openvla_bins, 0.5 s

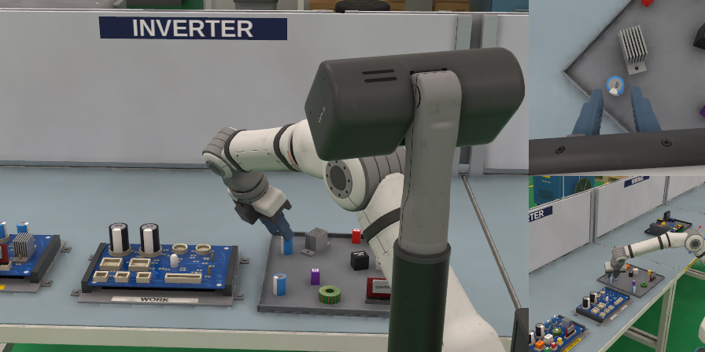R 29 102 1631, 41 64 65, 66 29 -70, 30. Camera 1578, 0 -92 -38

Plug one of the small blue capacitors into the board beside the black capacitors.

133 138 139 128 128 128 70
